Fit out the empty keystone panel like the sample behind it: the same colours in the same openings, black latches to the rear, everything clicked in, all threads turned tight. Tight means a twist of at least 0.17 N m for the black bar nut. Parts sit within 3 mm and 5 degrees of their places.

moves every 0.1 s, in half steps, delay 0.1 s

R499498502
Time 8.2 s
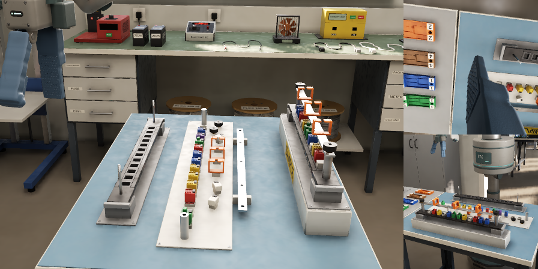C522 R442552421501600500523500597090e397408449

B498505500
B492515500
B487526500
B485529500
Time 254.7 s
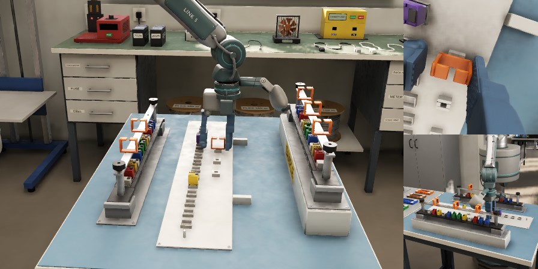C522 R515621532501600500600499494038e441498515

R496496498500500500463
hold
hold
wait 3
R496470498
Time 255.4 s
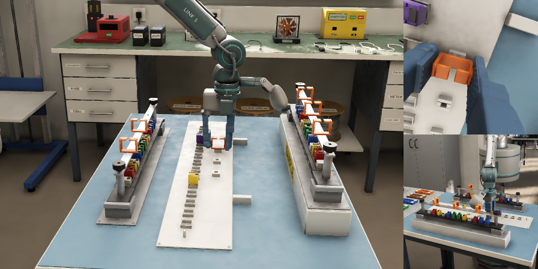C522 R515621532501600500600499494037e441498515

R492442500
R482414501
R468402504
R450402507
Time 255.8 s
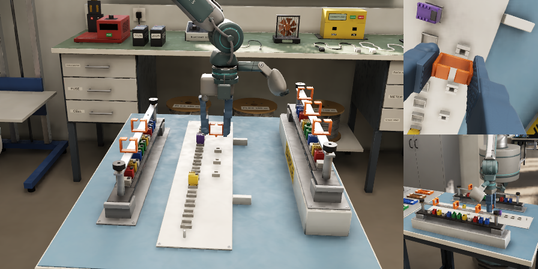C522 R511603533502600500600498494037e438482515

R428416510
R411438513
R397460516
R389480517
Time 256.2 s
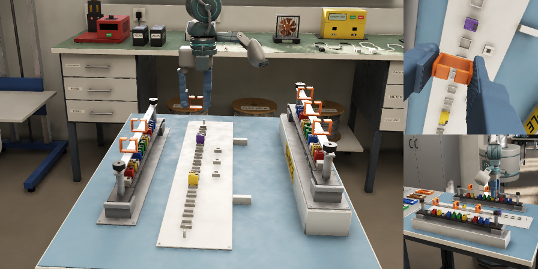C522 R495592536502600500600498494037e429460517

R389494515
R397504514
R409510514
R432518510
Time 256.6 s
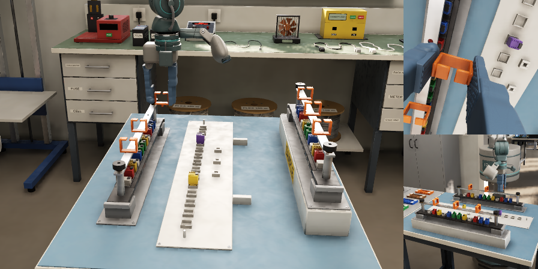C522 R473593539501600500600499494037e422450521

R458522505
R480514501
hold
R498498498
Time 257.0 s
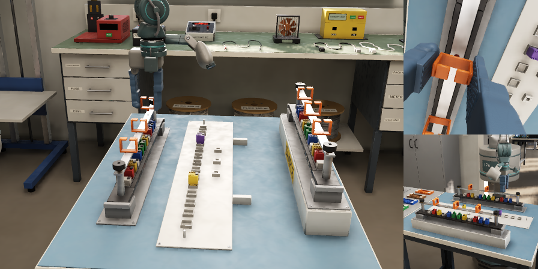C522 R468597540501600500600499494037e422450523

hold
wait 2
R498504498
R498510498
R498510498
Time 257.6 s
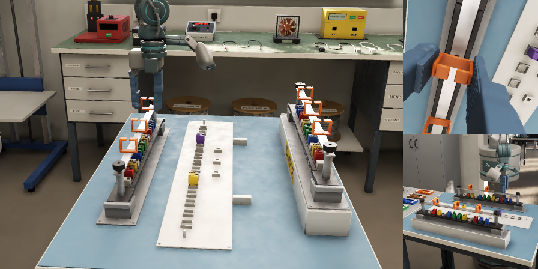C522 R468598540500600500600500494037e423451523

R498508498
R498506498
hold
R498500500
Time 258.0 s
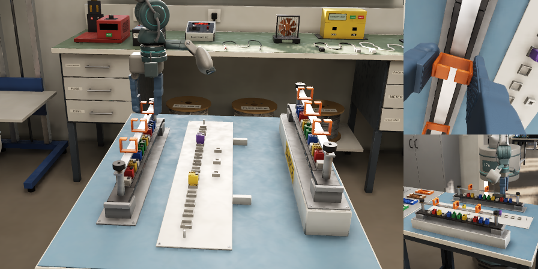C522 R468600540501600500600499494037e423453523

hold
hold
hold
R498506498
R498514498
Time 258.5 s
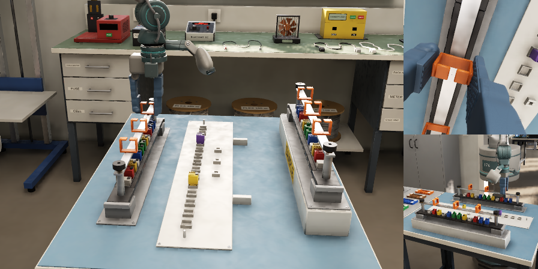C522 R468601540501600500600499494037e424453523

R498516498
R498520498
R498524498
hold
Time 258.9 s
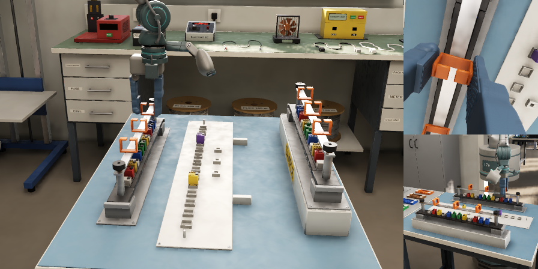C522 R468601540500600500600500495037e424454523

R498524500
hold
hold
hold
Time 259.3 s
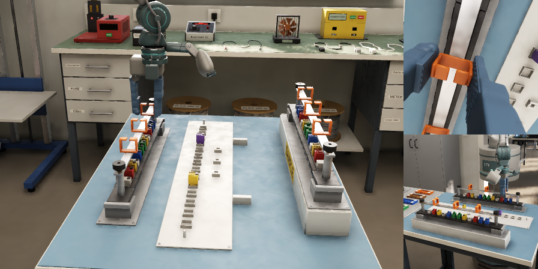C522 R468601540499600500600501494037e424455523

R498512500
R498502500
R498498500
R498494500500500498512
hold
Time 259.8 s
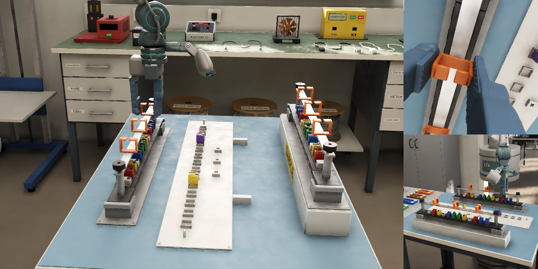C522 R468601540500600500600500495037e424454523

R498496500
R498498500
hold
hold
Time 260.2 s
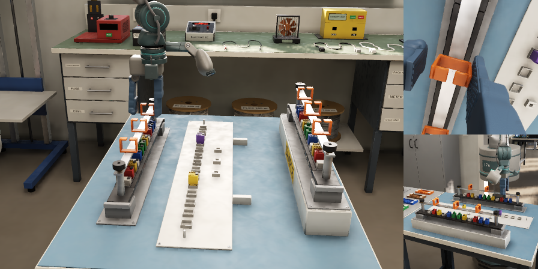C522 R468601540501600500600499495049e424454523

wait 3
R500494498
R502490498
R500474498
R498454498
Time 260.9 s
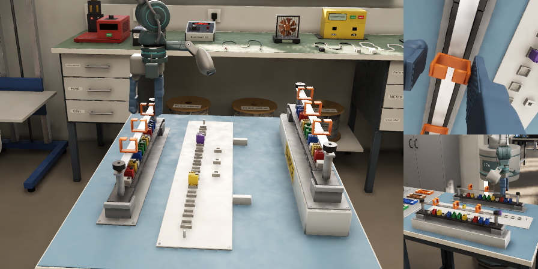C522 R469598540501600500600499494049e423452523

R494428496
R488412495
R475408489
R463414484
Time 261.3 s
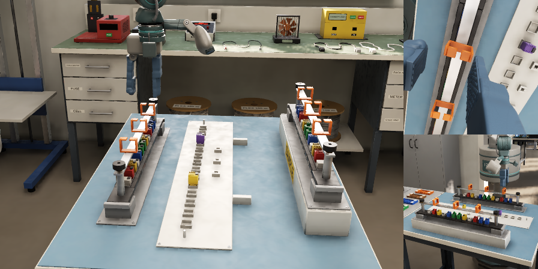C522 R466582539501600500600499495049e414440520

R443434475
R426458468
R422480466
R428492468
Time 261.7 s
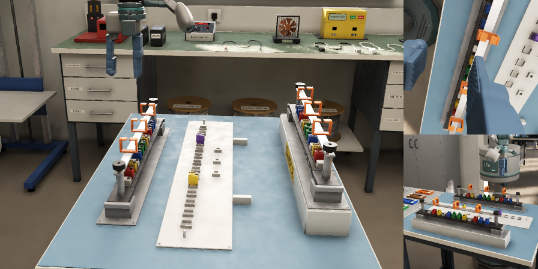C522 R453573533502600500600498494049e403428515

R444498475
R459498482
R477498489
hold
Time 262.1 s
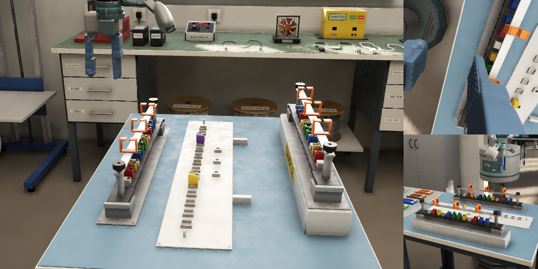C522 R444573529501600500600499494049e400425514

hold
hold
hold
hold
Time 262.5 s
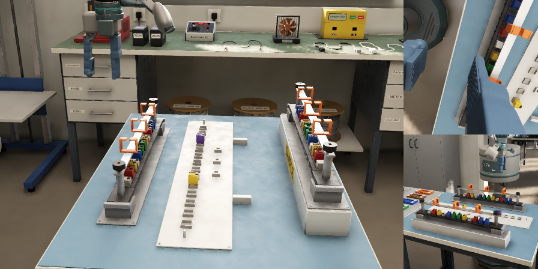C522 R444573529501600500600499494049e400425514

hold
hold
hold
hold
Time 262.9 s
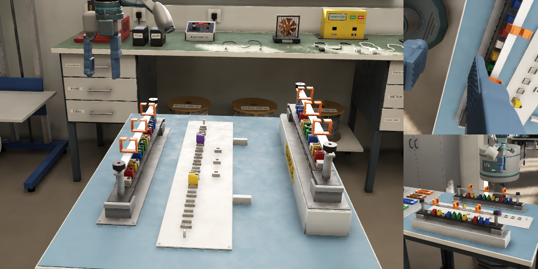C522 R444573529501600500600499494049e400425514

hold
hold
hold
hold
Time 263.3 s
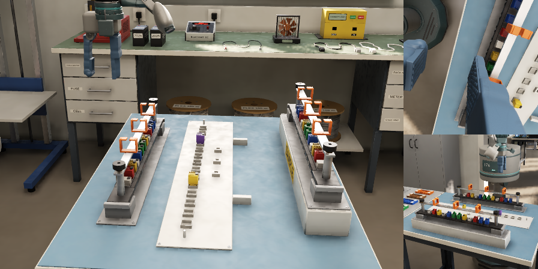C522 R444573529501600500600499494049e400425514

done
